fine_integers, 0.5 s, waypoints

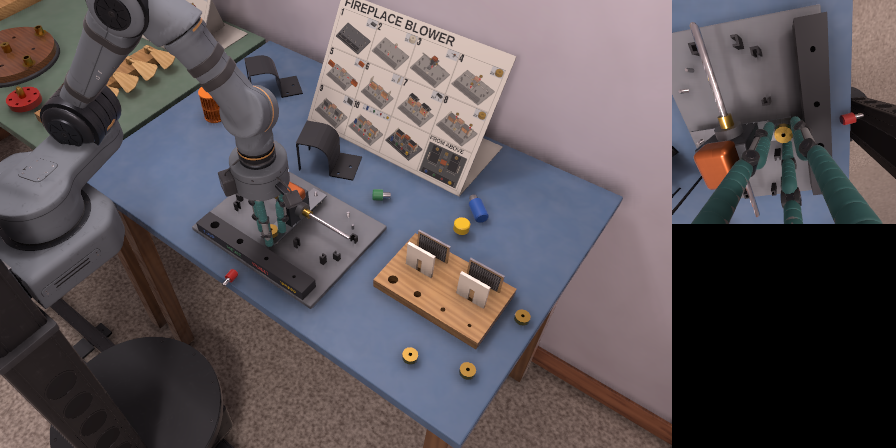R 344 -247 43, 0 1 -100, -83 -56 -1, 31. Base. Camera -144 -841 940, 49 43 -76, 62 -78 -3
34426,-24729,4321,-27636,14779,37,3067,0,0,0

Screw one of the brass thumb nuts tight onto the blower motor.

34499,-24737,4405,-30783,5927,70,3066,0,-3,-1
